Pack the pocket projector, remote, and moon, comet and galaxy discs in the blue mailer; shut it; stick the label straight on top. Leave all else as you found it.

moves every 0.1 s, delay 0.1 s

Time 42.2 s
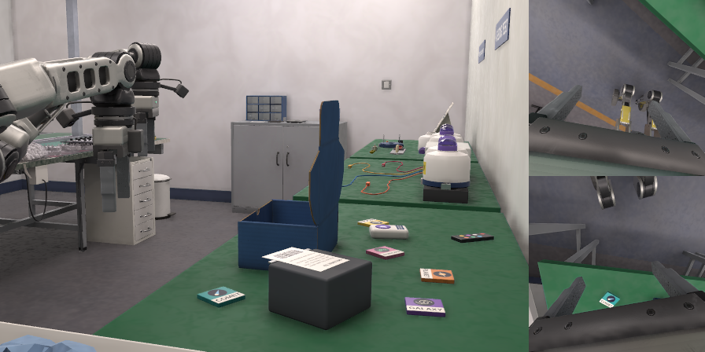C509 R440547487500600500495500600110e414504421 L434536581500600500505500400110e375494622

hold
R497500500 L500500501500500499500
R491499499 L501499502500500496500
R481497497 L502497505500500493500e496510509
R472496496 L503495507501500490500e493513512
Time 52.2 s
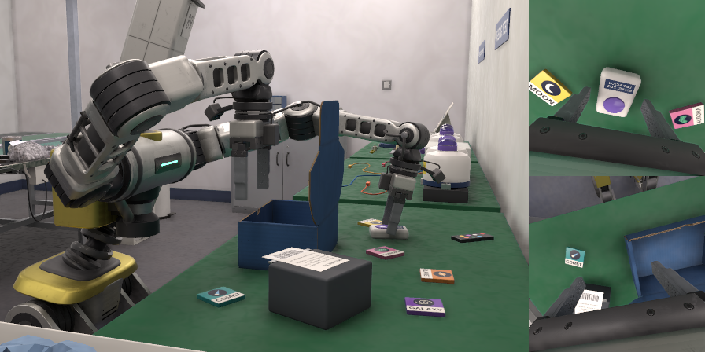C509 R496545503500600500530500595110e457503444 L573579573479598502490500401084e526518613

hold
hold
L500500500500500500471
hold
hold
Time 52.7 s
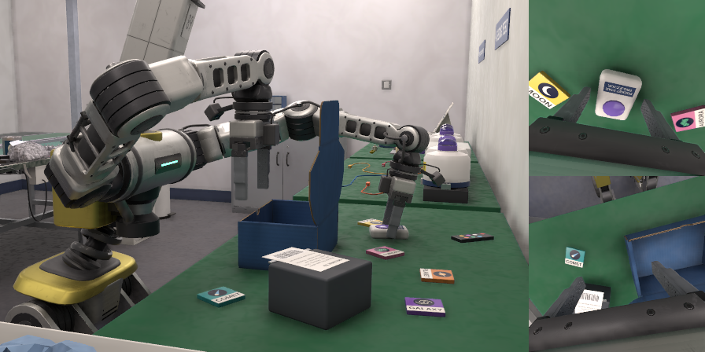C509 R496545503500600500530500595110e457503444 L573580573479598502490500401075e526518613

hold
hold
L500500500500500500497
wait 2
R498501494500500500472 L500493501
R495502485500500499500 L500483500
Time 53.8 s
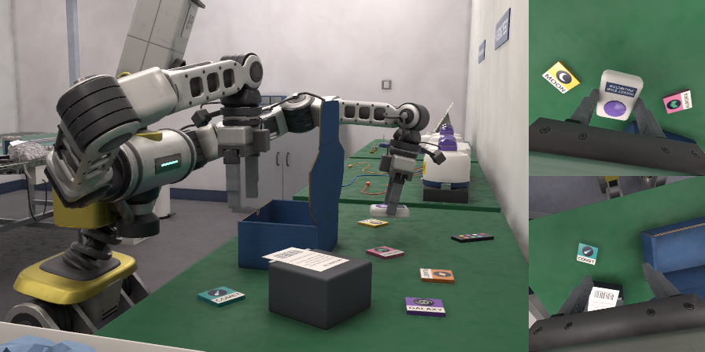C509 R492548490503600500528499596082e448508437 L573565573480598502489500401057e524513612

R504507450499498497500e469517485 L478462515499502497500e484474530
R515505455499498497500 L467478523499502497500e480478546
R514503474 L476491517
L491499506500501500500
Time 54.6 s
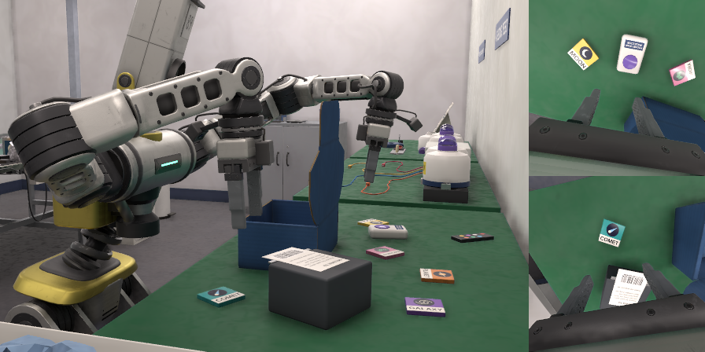C509 R495550470507600499526499597082e436516429 L562551580485599502485499401054e516503626

L504506497
L508514495500499501500
L514524491501497502500
L518532488501497503500
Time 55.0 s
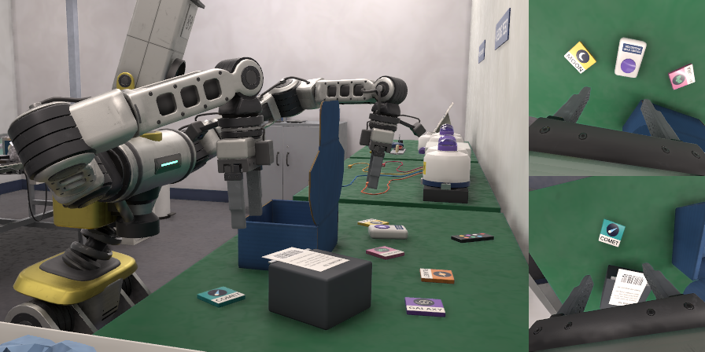C509 R495550470507600499526499597082e436516429 L564555578484599502486499401084e518504625

L519535487501497503500
L517532489500497502500
L511523493500498501500
L505514497
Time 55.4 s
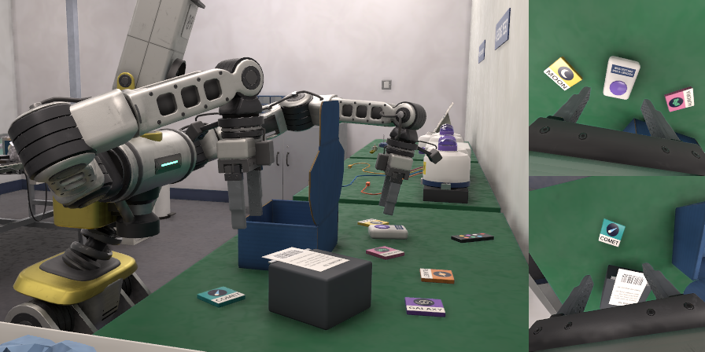C509 R495550470507600499526499597082e436516429 L572569574479598502491500400084e524513615

L501506499
hold
hold
hold
hold
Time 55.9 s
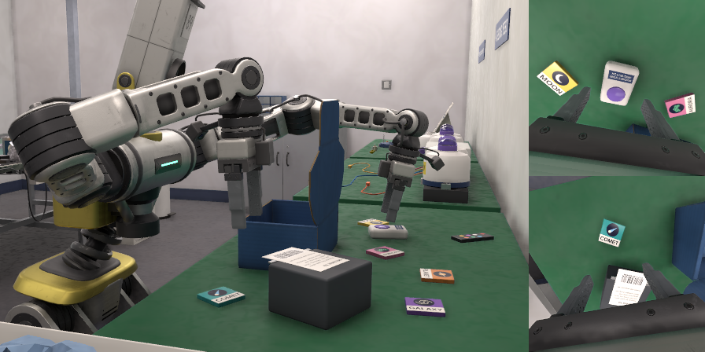C509 R495550470507600499526499597082e436516429 L572571573479598502491500400084e524515613

L500506499
L500512499
L499517499
L499517500
L500516500
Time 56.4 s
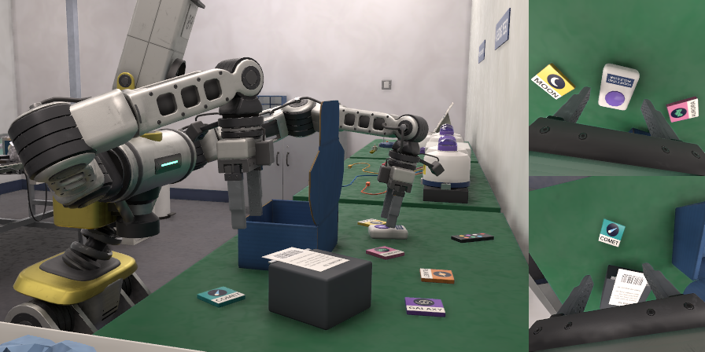C509 R495550470507600499526499597082e436516429 L572575573480598502491500400084e525517614

L500513500e501503499
L500508500e500500499
hold
hold
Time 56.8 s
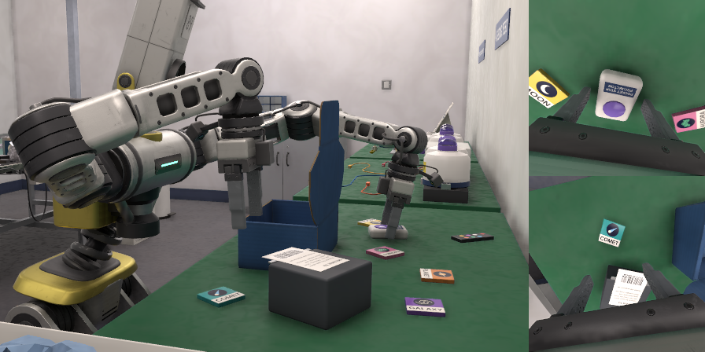C509 R495550470507600499526499597082e436516429 L572581573479598502491500400084e525518614

L500500500500500500470
hold
hold
L500500500500500500495
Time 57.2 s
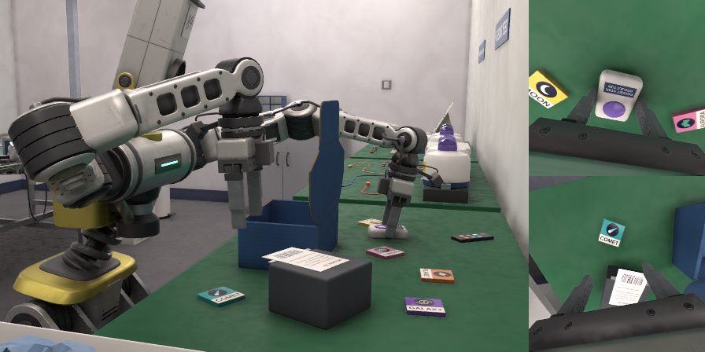C509 R495550470507600499526499597082e436516429 L572581573480598502491500400057e525518614

hold
hold
R493500500 L500493500
R489500499500499499500 L500483500
R507499491500498497500 L500467499
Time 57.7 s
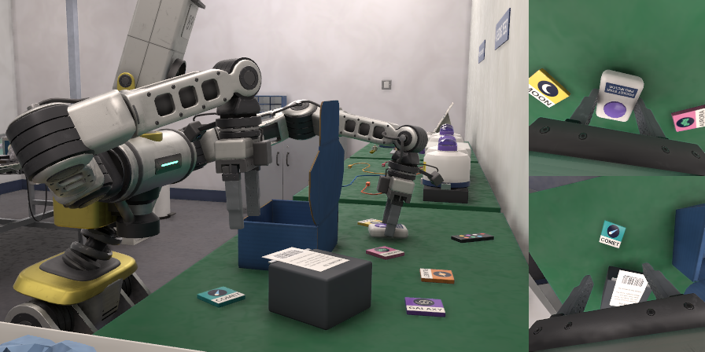C509 R493550470507600499525499597082e435516429 L572579573479598502491500400057e525518614

R532499482499498497500 L500455500
R547501477499498497500 L498449502499502499500
R552501478e528495509 L493449505499503498500
R554502479499499497500e532494512 L479459514499503497500
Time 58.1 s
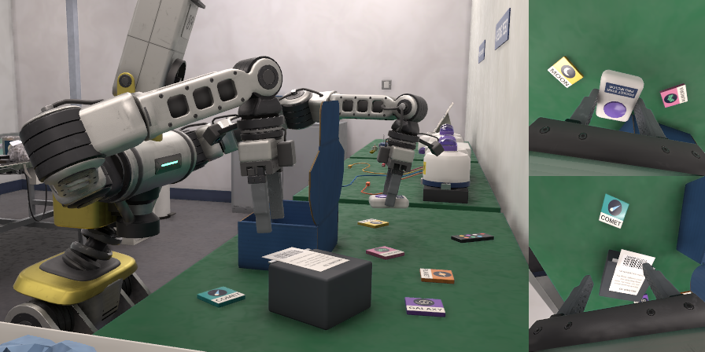C509 R507550462511599499522499597082e439517430 L572560573481598501489499401057e523511613

R555503482499499497500e534496514 L465474523500503497500e478476547
R555508487499498497500e536499516 L457487530500502497500e474484556
R555512491499498497500 L454495530499502498500e473494555
R555518497498499497500 L453499531499503498500e472502553
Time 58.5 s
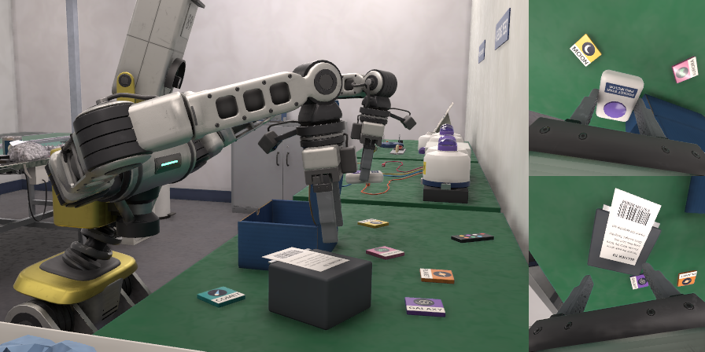C509 R530553456514599498520499598082e453515436 L557550583486599501486500401057e515502630

R553522504498499496500 L452500529500503498500e472507548
R551526509499498496500 L451501522500503498500e474509541
R549529512499498497500 L450502510499503498500e477508532
R543532512499499497500 L456502488499503497500
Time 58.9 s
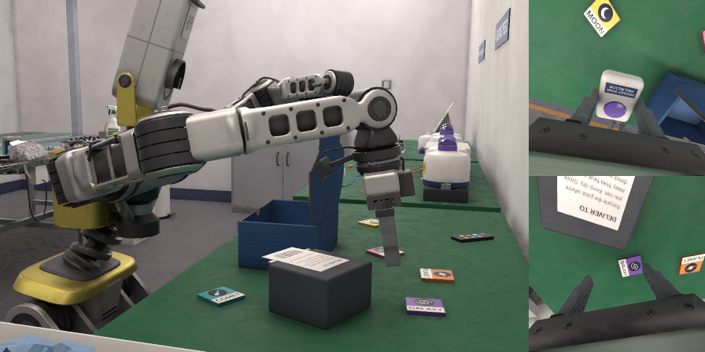C509 R551562458518598497518499598082e469518446 L536550593491600501481499402057e503504650

R534533510 L466502466500503497500
R521529505 L477501451500504498500
R509522503 L485501446499503498500e514476462
R502511501 L488502445499502498500e514476456
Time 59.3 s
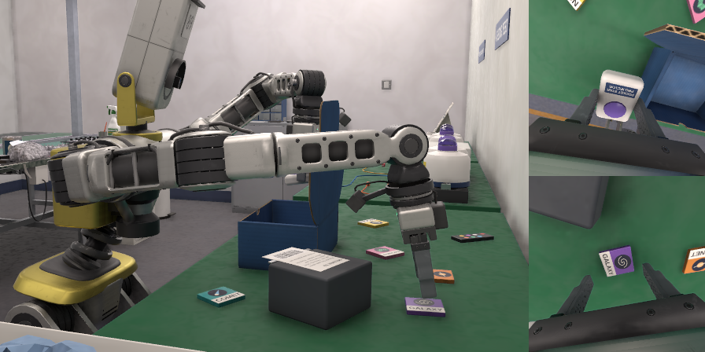C509 R564575461520598497518500598082e481525457 L524551579495600501476500403057e502501648

L489501444499502498500e513479453
L490502446499503498500e511484453
L491502450499503498500e508488455
L493501462499502498500
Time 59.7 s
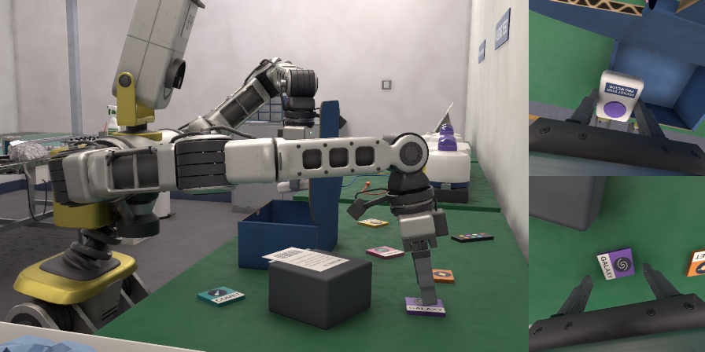C509 R564576461520598497518500598082e481526457 L519551556498600501473501404057e508491629

L496500475
L498500488
hold
hold
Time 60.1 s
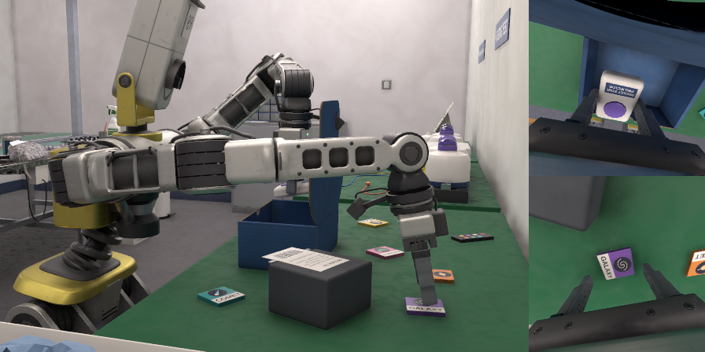C509 R564576461520598497518500598082e481526457 L518552547500600500472500404057e509489618

hold
R499506501 L501505501
R498512502 L501512501
R498515501 L501524501
R499513501 L501534501e507508498
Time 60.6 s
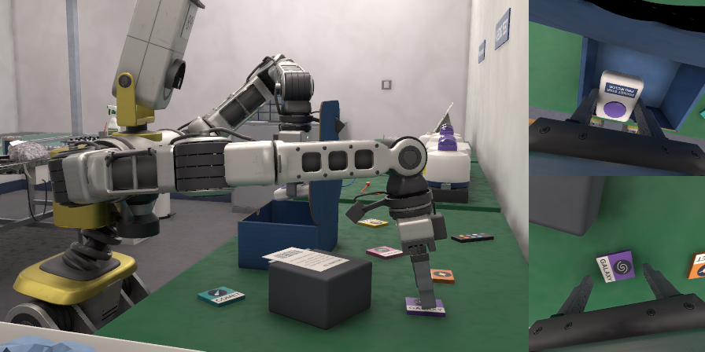C509 R563579462520598497518500598082e480527456 L518554547500600500472500404057e510490618

R500507500 L501541501e509510496
R500502500500500500470 L500543500e511512494
L500539500e510512494
L500531500
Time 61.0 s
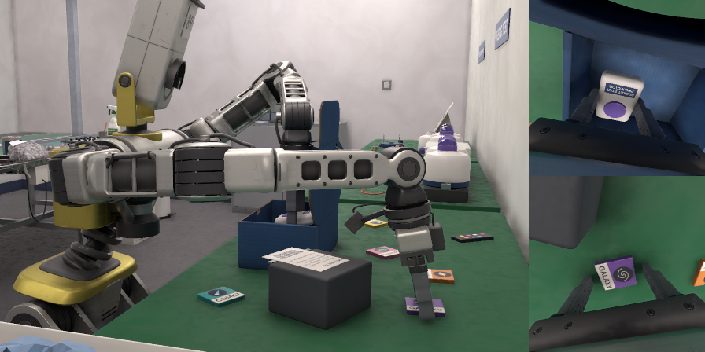C509 R563582462520598497518500598073e480529456 L518570547500600500472500404057e514495616

L500520500
L500511500
R500501500500500500496 L500508500
L500508500499500499511
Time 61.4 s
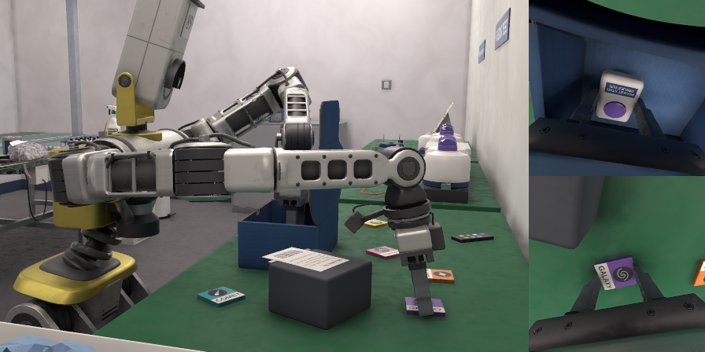C509 R563582462520598497518500598055e480529456 L518579547499600501471501404057e516498614

hold
L500504500
hold
hold
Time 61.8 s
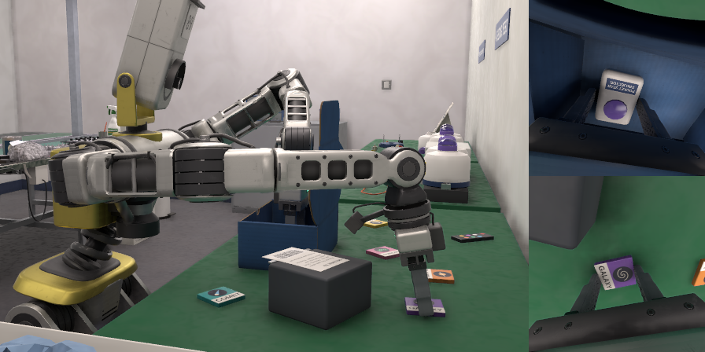C509 R563582462520598497518500598055e480529456 L518581547499600500471500404068e517499614

hold
R500493500 L500493500
R500484500 L500484500
R500468500500502500500 L500470500
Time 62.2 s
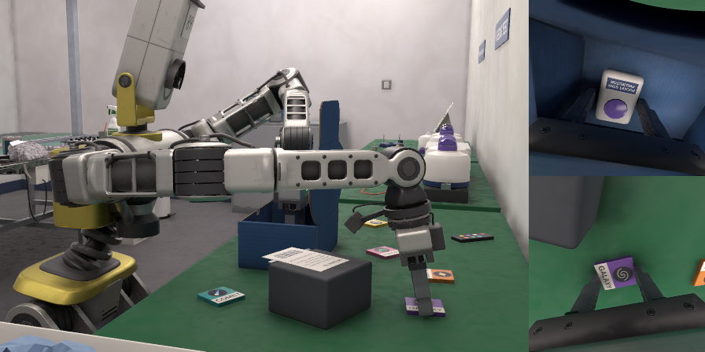C509 R563581462520598497518500598055e480529456 L518580547500600500471500404068e517498615

R500456500500505500500 L500458500e488485508
R498449501501510501500 L500451500e486482508
R494450501501514502500 L501450503500499500514e486484509
R482460502501517502500 L503459517500495500500
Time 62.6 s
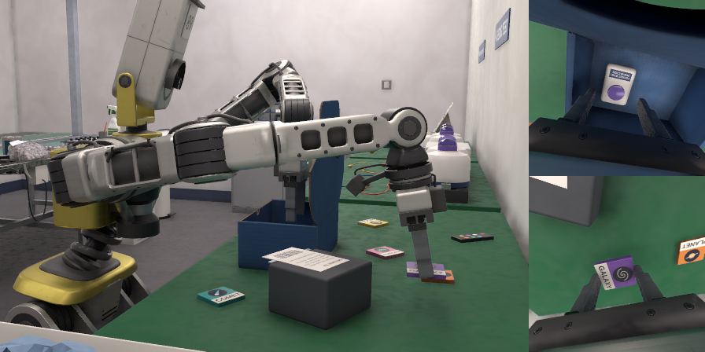C509 R563565462519598496525499597055e481521459 L518564548500600500472500404068e512493618

R468472504501519501500 L506472533500491500500
R456483505501519501500 L509486545500487500500
R450491507501519502500 L510496550501485500500e486509545
R446497508501518502500 L510501552501485500500e484512545
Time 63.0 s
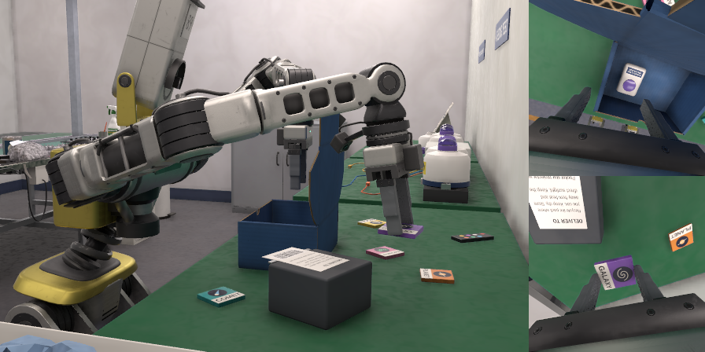C509 R551551463516598492550499587055e473513452 L520551560500600499483499401082e507491631

R444500508501518502500 L511501552500485500500e482516544
R444501508501518502500 L512501552500485500500e483522542
R444501509501518502500 L514502551501484500500e488530538
R444501509501518502500 L521505547501483500500
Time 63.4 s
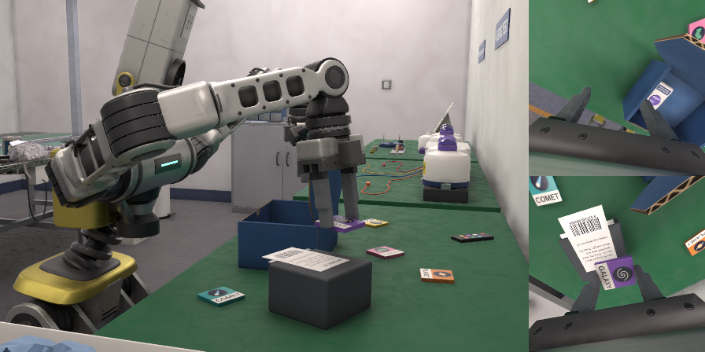C509 R528550466512599489571499570055e458511440 L525551582500600499505499400082e499498650

R445501510500518502500e469498486 L529510542501482500500
R451501514500519501500e475496491 L537515532501482500500
R458501520500519501500e484495496 L543518522501482500500
R471502528500519502500e499492503 L548521511501483500500
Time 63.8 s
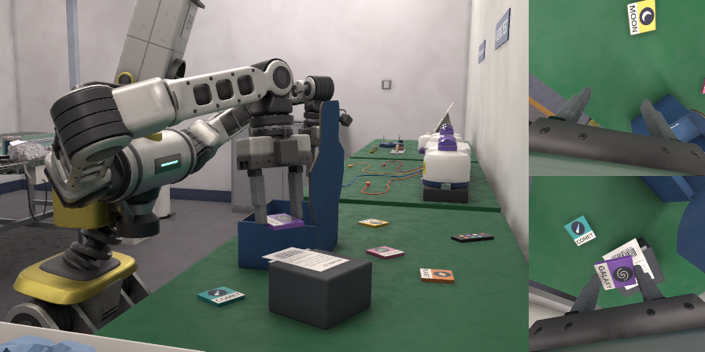C509 R505550471508599486587500549055e445510434 L536554599500600499531500405082e497509659

R483502535500519501500e512487511 L550523504500484499500e522506483
R497502542500519501500e526482520 L550523501500485499500
R507502547499519500500e535480528 L549524500500486499500
R515503550499518500500e540481536 L543527498500488499500
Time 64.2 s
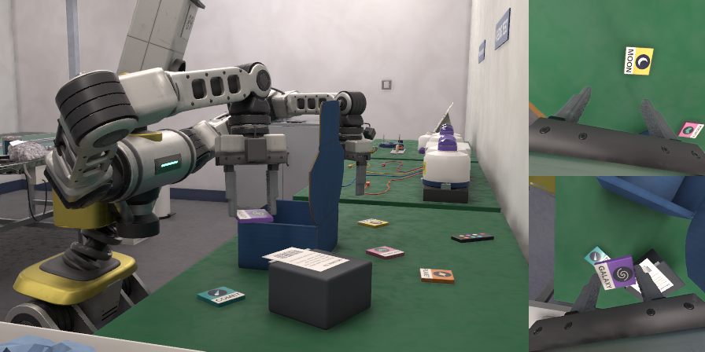C509 R497551485503599484597501523055e449505439 L556563603499600500552500415082e504511653

R519503551499518500500e540483541 L535529498500490499500e521515482
R520502551499518499500 L521525499500494499500e514516490
R519502551499518499500 L508519499e506511497
R518502549499517499500 L502510499
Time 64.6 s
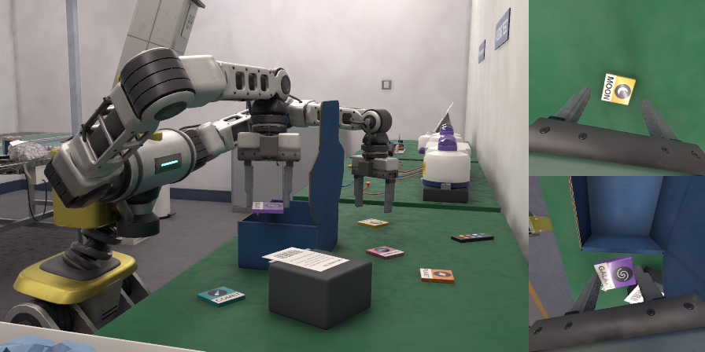C509 R504552506498598481600501496055e466497456 L570575603499600500564500423082e512515646

R517501545499515500500
R513501533499511500500
R508501521499507499500
R503501509
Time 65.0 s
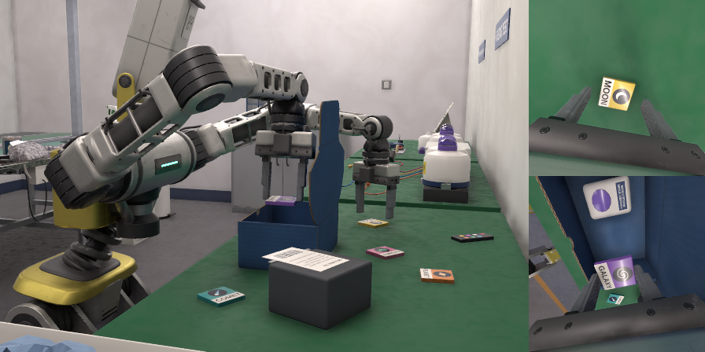C509 R511553525494598480597501475055e477496474 L571577603500600500564500423082e513517646

R501500503
hold
hold
R500505500 L499506499
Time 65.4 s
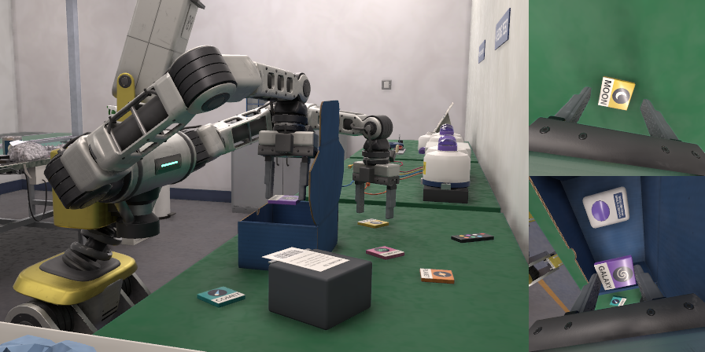C509 R512553527494598480596500472055e478496477 L571577603500600500564500423082e513517646

R499512500 L498511499
R499524500 L499514499
R500533501 L500512500
R500541501e509513500 L500508500
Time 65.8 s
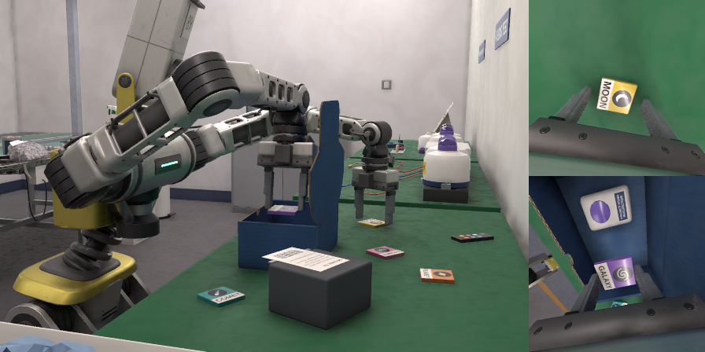C509 R511560527494598480596500472055e479498476 L570581602500600500564500423082e513518646

R500544500 L500503500500500500470
R499539500 L500500500
R500531500
R500520500
